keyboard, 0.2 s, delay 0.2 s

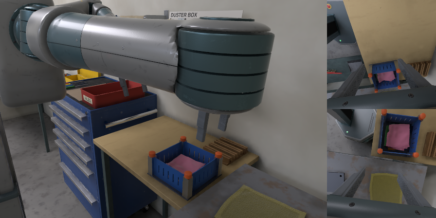R 143 305 623, -7 99 8, 74 0 67, 90. L -122 306 1024, 23 94 -25, 74 0 67, 91. Base. Camera 1428, 0 36 93, 100 -1 0

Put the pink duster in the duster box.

esc
